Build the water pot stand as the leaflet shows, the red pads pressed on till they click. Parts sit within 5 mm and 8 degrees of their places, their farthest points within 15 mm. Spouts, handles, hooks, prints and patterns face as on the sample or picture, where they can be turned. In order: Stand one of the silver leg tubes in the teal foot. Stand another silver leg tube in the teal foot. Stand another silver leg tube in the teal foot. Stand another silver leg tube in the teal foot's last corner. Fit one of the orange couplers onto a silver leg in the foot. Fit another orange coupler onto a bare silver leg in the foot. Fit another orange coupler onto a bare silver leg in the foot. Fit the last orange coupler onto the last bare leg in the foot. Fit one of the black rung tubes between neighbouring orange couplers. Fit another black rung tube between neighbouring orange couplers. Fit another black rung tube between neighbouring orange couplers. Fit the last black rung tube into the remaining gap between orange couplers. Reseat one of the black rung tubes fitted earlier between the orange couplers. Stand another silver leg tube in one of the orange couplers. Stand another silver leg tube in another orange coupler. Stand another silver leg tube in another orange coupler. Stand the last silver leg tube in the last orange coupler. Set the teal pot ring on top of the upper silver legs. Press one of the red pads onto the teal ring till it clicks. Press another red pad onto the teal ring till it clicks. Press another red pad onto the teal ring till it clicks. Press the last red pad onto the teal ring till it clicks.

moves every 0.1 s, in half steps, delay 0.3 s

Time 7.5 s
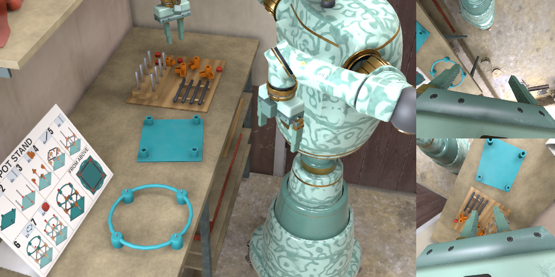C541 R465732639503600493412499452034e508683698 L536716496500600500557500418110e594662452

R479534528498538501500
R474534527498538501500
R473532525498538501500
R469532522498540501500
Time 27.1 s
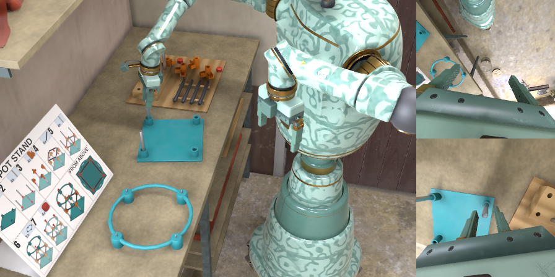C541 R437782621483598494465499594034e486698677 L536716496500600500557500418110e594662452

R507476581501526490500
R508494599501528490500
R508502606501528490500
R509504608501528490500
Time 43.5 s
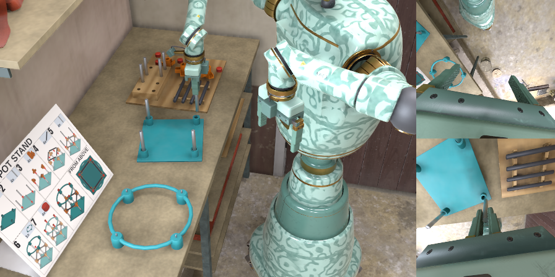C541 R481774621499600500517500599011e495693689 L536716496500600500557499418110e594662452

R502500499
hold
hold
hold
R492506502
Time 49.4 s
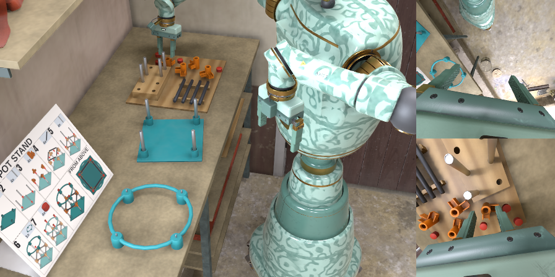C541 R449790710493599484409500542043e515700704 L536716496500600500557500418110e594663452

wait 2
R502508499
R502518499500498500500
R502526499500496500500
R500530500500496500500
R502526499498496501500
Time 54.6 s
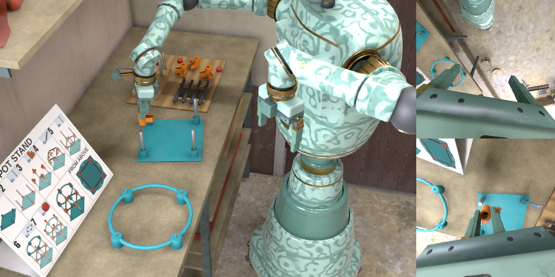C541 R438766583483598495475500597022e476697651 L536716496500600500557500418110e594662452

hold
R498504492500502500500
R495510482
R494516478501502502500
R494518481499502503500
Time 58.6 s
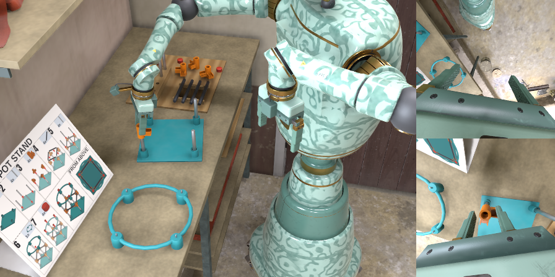C541 R436776578483598494467500595044e475703645 L536716496500600500557500418110e594663452

R501468502
R506450510500504500500
R514446524501510497500
R526468554500518496500
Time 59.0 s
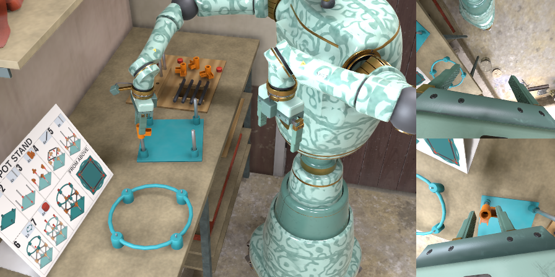C541 R436775578483598494467500595044e475702645 L536716496500600500557500418110e594662452

R539498581500522496500
R547516598500524496500
R548520600500524496500
R547522598499524494500
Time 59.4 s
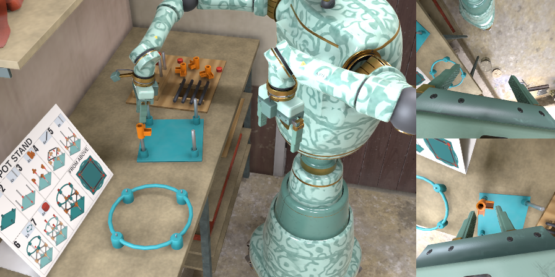C541 R438766584484599495474501597044e476697652 L536716496500600500557500418110e594662452

R547522598499524494500
R548522600500524496500
R548522600501524495500
R548522600501524493500
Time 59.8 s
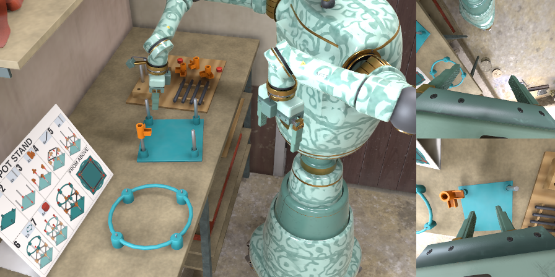C541 R448770604486599497491502600044e483698671 L536716496500600500557500418110e594663452

R547520598499522494500
R548520600500524496500
R547522598500524496500
R546522596500524496500
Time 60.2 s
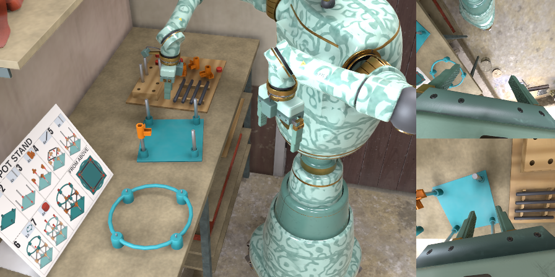C541 R458774624489599498508503600044e494700688 L536716496500600500557500418110e594663452

R547520595500522496500
R548520597501524495500
R547520598501524495500
R546520596499524494500
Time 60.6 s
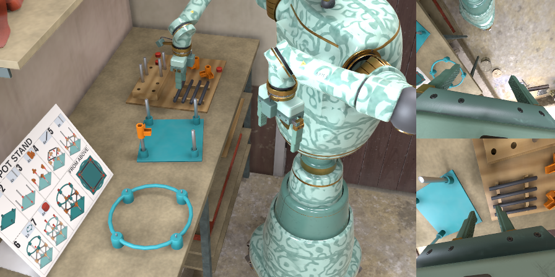C541 R467779644492600499525503597044e511700701 L536716496500600500557500418110e594663452

R546520596499524494500e582492527 Le500498500
R547520598500524496500
R545520594500522496500
R543520591500522496500
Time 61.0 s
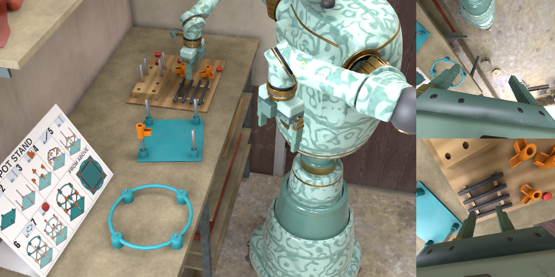C541 R477783665495600500542502591044e528697710 L536716496500600500557500418110e594663452

R538518579501520497500
R528516558501514497500
R515514535501508497500
R507510517
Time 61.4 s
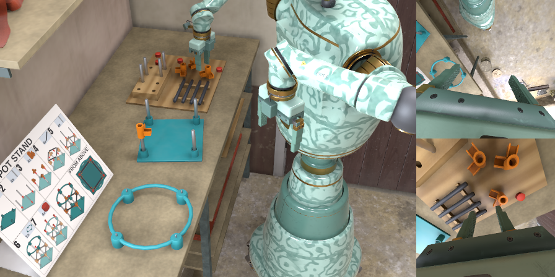C541 R487787685499600500556501583044e543695713 L536716496500600500557500418110e594662452

R503506505500502500500
hold
hold
hold
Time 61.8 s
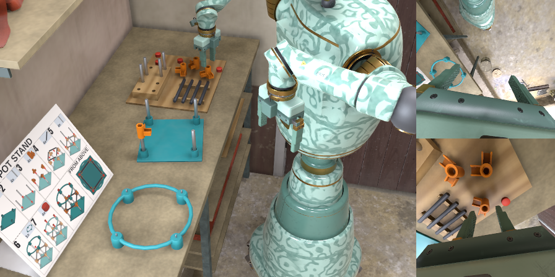C541 R491790693500600500562500578044e548694713 L536716496500600500557500418110e594662452

hold
R499508498
R498518497500498500500
R498526497e486512499
R497530499e486514499
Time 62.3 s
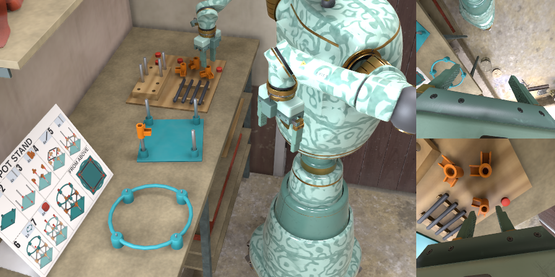C541 R491790693500600500562500578044e548694713 L536716496500600500557500418110e594662452

R499526498
R500520500
hold
hold
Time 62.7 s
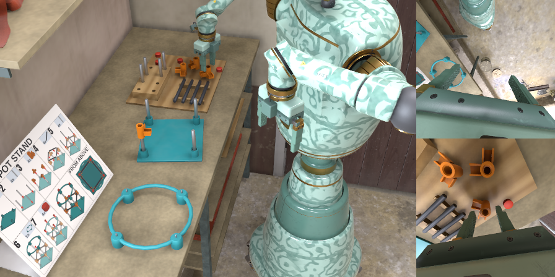C541 R491795693500600500562500579044e545696713 L536716496500600500557500418110e594662452

R502500499
R502500499500500500460
R500500500500500500460
R500500500500500500467
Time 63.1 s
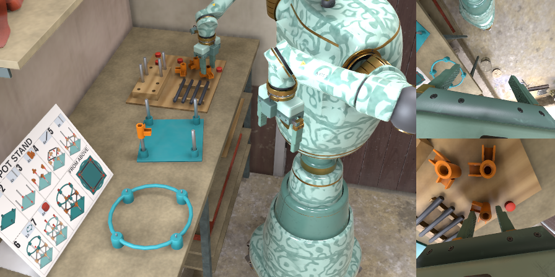C541 R491798693500600500562500579044e543697713 L536716496500600500557500418110e594662452

hold
R500490500500498500500
R499474498500494500500
R489460485500484500500
R473454460500474500500
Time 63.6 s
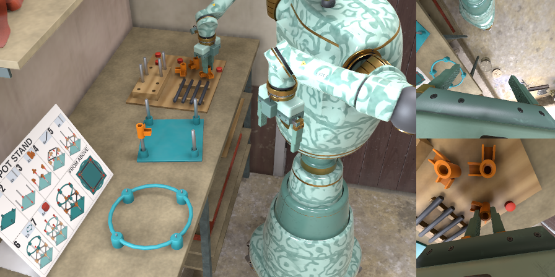C541 R491798693500600500562500579022e543697713 L536716496500600500557500418110e594662452

R455454438500466500500
R444462426500464500500
R441468421500462500500
R439470417500460500500
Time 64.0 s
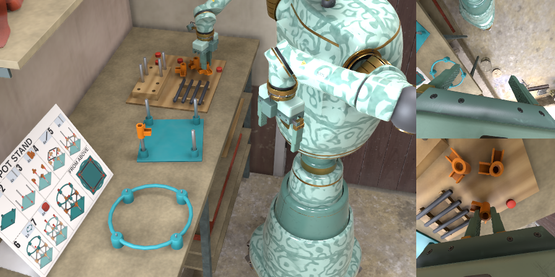C541 R488791689500600500553500585022e543695713 L537716496500600500557500418110e594662452

R440470419500462500500
R440470419500462500500
R439470417500462500500
R440470419498462501500
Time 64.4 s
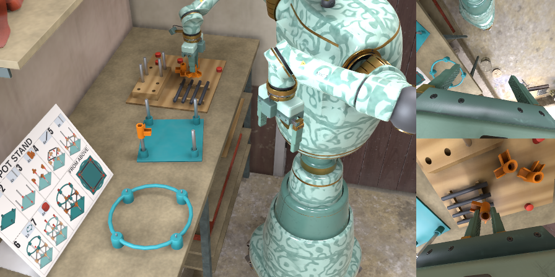C541 R476784673500600500528500596022e529697710 L536716496500600500557499418110e594662452

R440470419499462503500
R440470419499462503500e424500447
R440470419500462500500
R440468419500462500500
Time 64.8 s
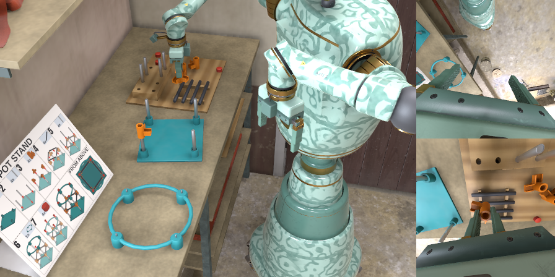C541 R463778656501600500501500600022e513699703 L536716496500600500557499418110e594662452

R441472421500462500500
R443472424499464503500
R455476438499470503500
R468482456499478503500
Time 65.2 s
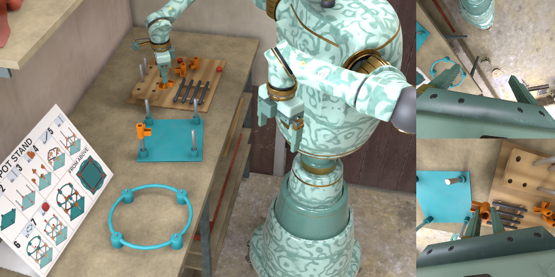C541 R450772639501600500474500596022e498699691 L536716496500600500557499418110e594662452

R482490476500488500500
R492496491
R498498497500498500500
hold
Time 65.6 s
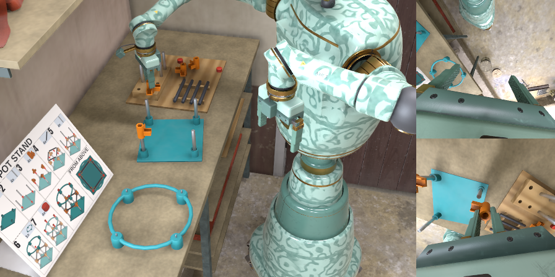C541 R440767626500600500453500588022e488697679 L536716496500600500557500418110e594662452

hold
hold
R496506493500502500500
R491512484500504500500
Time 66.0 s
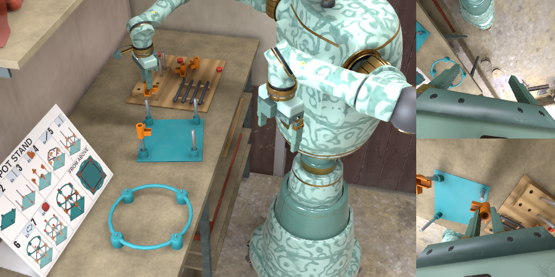C541 R439767625500600500451500587022e487697678 L536716496500600500557500418110e594662452

R490516483
R492516486
R495516491
R499514498
R500514500
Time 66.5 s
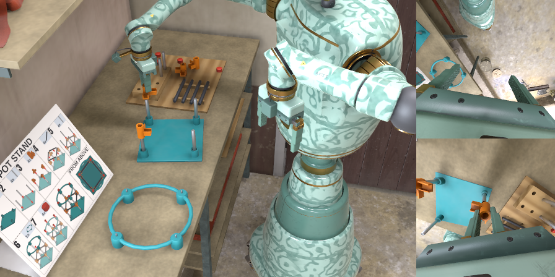C541 R438769622500600500452500588022e485698675 L536716496500600500557500418110e594662452

R501514502
R499518503500502500500
R499526503
R499530503
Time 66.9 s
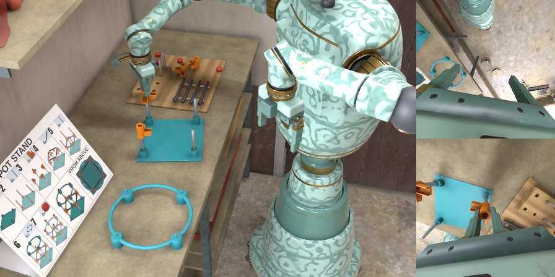C541 R437772621500600500452500588022e484700674 L536716496500600500557500418110e594662452

R500534504
R500536504
R500534504
hold
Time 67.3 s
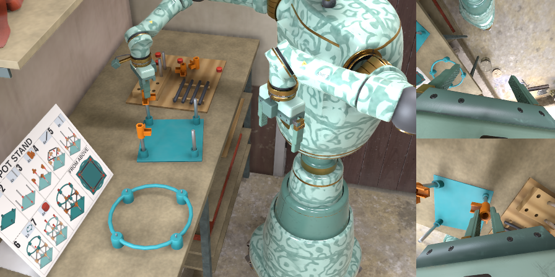C541 R437774621499600500453500588021e484701673 L537716496500600500557500418110e594662452

hold
hold
R502516503
R502512503
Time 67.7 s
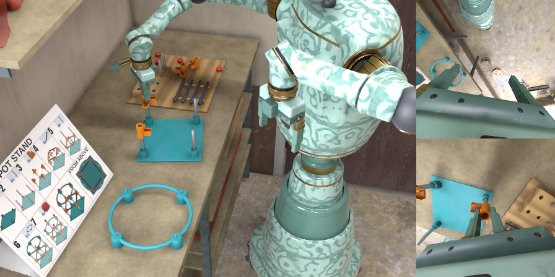C541 R437777621499600500453500588021e484702673 L537716496500600500557500418110e594662452

R502506503
R502502503
R502502503501504497500
R501502502502510499500
R501502502500512500500
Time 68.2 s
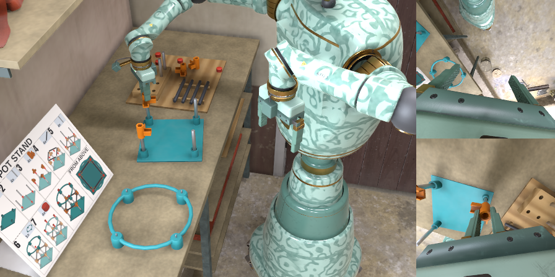C541 R437777621499600500453500588021e484702673 L537716496500600500557500418110e594662452

R501502502500512500500
R501506502
R501512502
R501516502
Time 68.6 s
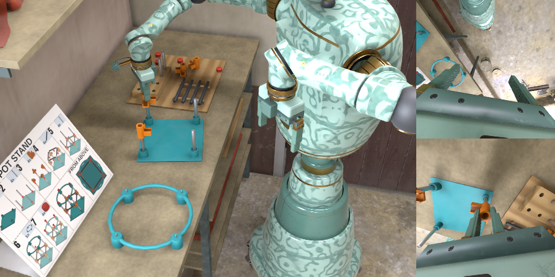C541 R437777622500600500458500591021e484702673 L536716496500600500557500418110e594662452

R501520502
hold
hold
R501510502
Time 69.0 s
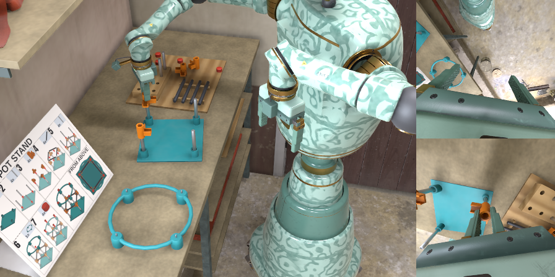C541 R437777622500600499461500592021e484702673 L537716496500600500557500418110e594662452

R502500503
R501498502
R501498502502500499523
hold
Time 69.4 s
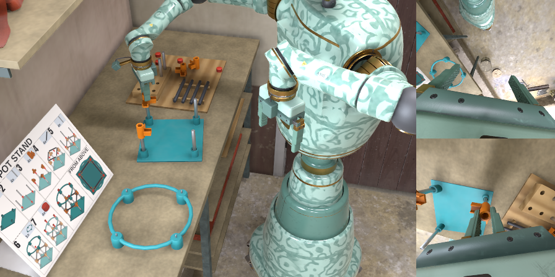C541 R437777621500600499461500592021e484702673 L537716496500600500557500418110e594662452

hold
hold
R500496500
R500482500
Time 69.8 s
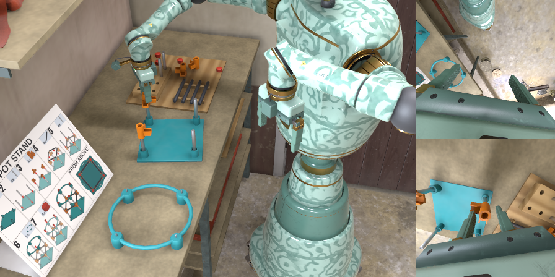C541 R437777622500600500460500592044e484702673 L536716496500600500557500418110e594662452

R504466502
R508450514500502500500
R515448531500506500500
R527474560500508500500
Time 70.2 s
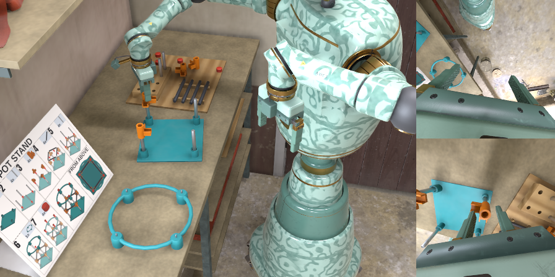C541 R437774622500600500460500592044e484702673 L536716496500600500557500418110e594662452

R541508585499508498500
R548524600499508498500
R549526601500508500500
R549528601500508500500
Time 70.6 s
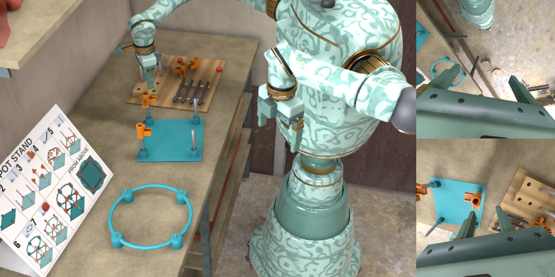C541 R441767630500600500464500593044e488698680 L536716496500600500557500418110e594662452

R547528598500508500500
R548528600500510500500
R548526600502510499500
R548526600502508499500
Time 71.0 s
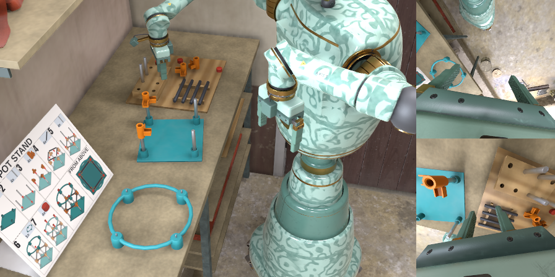C541 R451773651500600499470500595044e502699696 L536716496500600500557500418110e594662452

R549528601500508500500
R548528600500508500500e570494529
R548528600500510500500e567498524 Le500500500
R545526599500510500500e562500520
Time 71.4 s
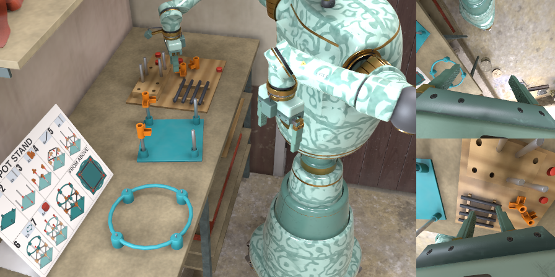C541 R461779672500600500476500597044e518698705 L536716496500600500557500418110e594662452

R545526599500508500500
R545526594502508499500
R540524586500508500500
R527522560500506500500
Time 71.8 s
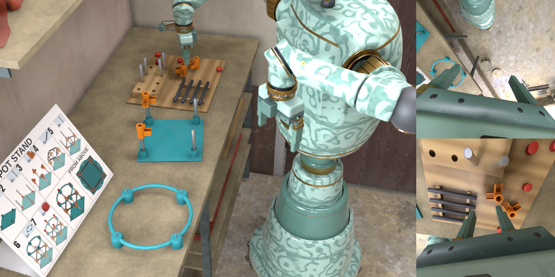C541 R471784693500600500482500598044e532697711 L536716496500600500557500418110e594662452

R516518537
R509512516
R504504507
hold
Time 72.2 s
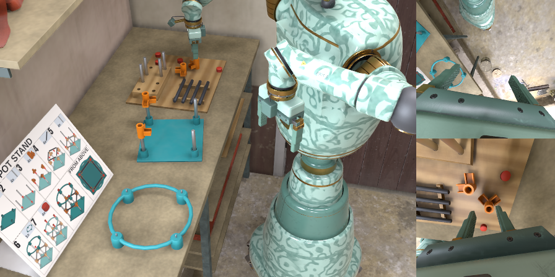C541 R478789708500600499487501599044e540696713 L536716496500600500557500418110e594662452

hold
R500500500
hold
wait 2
R502508499500502500500
